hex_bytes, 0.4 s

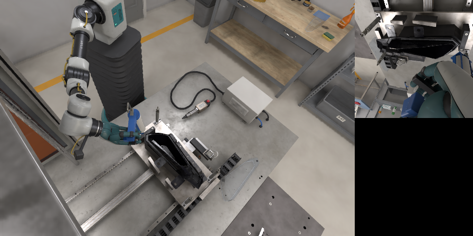R -78 686 305, 100 -4 5, 4 99 9, 46, tips 15 15 126, 21 83 126, 4 70 126, -16 74 125, -28 82 109. Base. Camera 1182, 10 86 50, 99 -11 0

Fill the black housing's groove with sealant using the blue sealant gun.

9107867B481C8FA85BAD6800800800800800800800800800800800800800800800800800800
